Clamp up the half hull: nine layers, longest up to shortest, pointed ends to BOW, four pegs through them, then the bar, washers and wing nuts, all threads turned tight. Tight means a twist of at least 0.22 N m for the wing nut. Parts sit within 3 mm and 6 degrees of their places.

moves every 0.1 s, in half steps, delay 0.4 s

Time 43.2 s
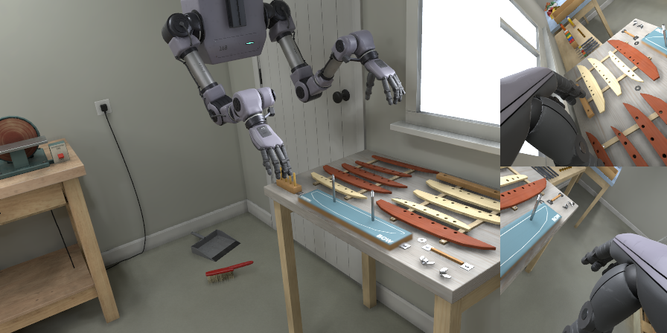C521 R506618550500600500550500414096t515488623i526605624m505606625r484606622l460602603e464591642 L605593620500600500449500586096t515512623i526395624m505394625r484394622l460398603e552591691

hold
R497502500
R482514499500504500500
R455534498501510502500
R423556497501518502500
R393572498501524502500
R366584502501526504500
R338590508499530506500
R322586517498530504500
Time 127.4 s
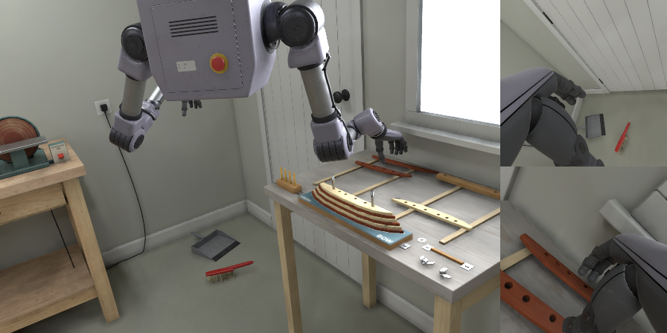C521 R614650623516598510574482565058t515510624i524584625m505583625r486584622l464583610e548598532 L430591666500600501465501406096t515512623i526395624m505394625r484394622l461400604e388587583

R525520516
R523518513
R517516509493500508500
R512514506488500517500
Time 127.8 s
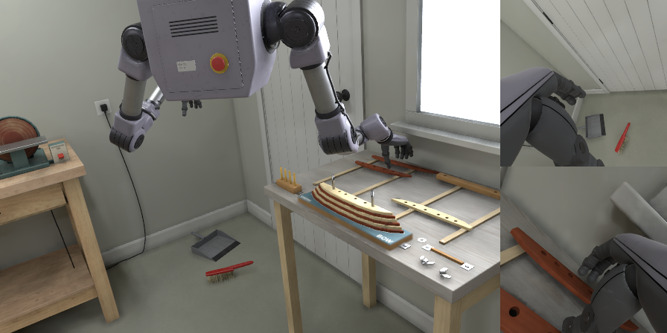C521 R621656627516598510574482565058t515510624i524584625m505583625r486584622l464583610e553595540 L430591666500600501465501406096t515512623i526395624m505394625r484394622l461400604e388587583

R509510505487500523500
R504510502489500522500
R500506500493500513500
hold
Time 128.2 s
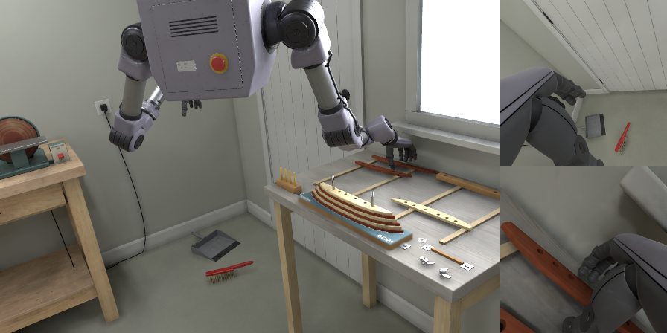C521 R625659629510599506574489566058t515510624i524584625m505583625r486584622l464583610e557592547 L430591666500600501465501406096t515512623i526395624m505394625r484394622l461400604e388587583

hold
hold
R493500498t500502500i500498500m500498500r500498500
R489500496t500505500i499495500m500495500r500495500l501497500
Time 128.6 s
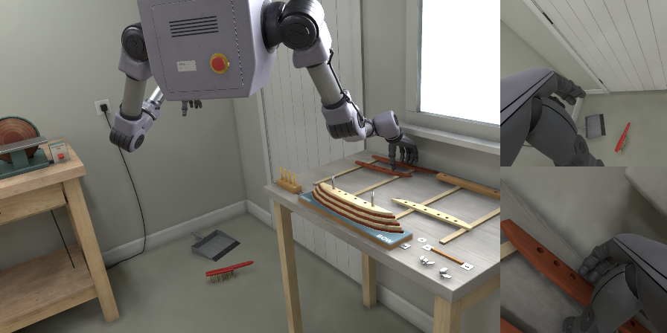C521 R625661629500600500575500566058t515510624i524584625m505583625r486584622l464583610e560589551 L430591666500600501465501406096t515512623i526395624m505394625r484394622l461400604e388587583

R488498497m500495500l501493499
R489498496t500505500i500495500m500495500r500495500l501497499
R489498496t500504500i500495500m500495500r500495500l500498500
R489498496t501500500i500499500m500499500l500498500
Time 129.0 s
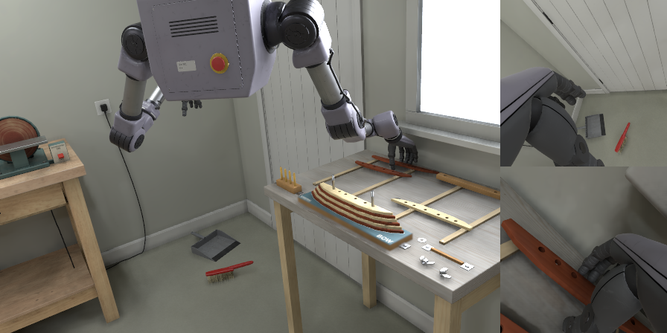C521 R624661629500600500575500566055t515512624i524582625m505582625r486582622l464583610e559590550 L430591666500600501465501406096t515512623i526395624m505394625r484394622l461400604e388587583

R492498499t501510498i500495499m500497499
Rt502524495i499488498m500493498
Rt503532491i499483497m500490498l500499500
Rt499496501i500502501m500501501r500499500l500499500
